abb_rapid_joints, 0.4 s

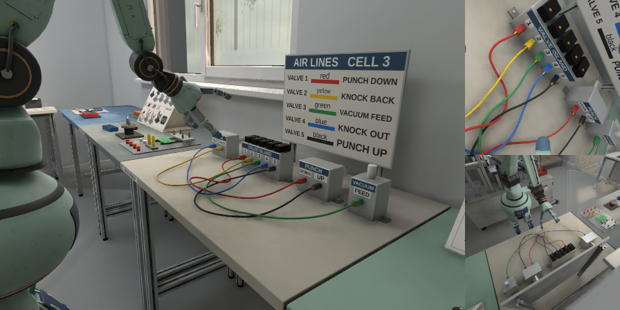R joints -17 15 139 25 -35 50, 482 95 197, 78 1 -62, 29 -89 36, 142, tips 0 -82 146, 71 41 147, -72 42 146. Torso joints 274. Base. Camera -2 -705 349, 55 79 -28, 82 -57 0
MoveAbsJ [-16.9,15.2,138.9,25.1,-35.3,50.2], vmax, fine, tool0;
g_MoveTo 142.1;
Set_thumb [0.0,-82.1,146.4];
Set_index [70.8,40.7,146.9];
Set_middle [-71.7,42.2,146.0];
Set_torso [273.9];
Set_base [0.0,0.0,0.0];

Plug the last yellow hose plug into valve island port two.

MoveAbsJ [-17.6,12.6,140.7,26.7,-34.7,49.0], vmax, fine, tool0;
Set_thumb [0.0,-82.0,146.4];
Set_index [71.5,41.4,146.5];
Set_middle [-71.4,41.9,146.1];
Set_base [-0.1,0.1,0.0];
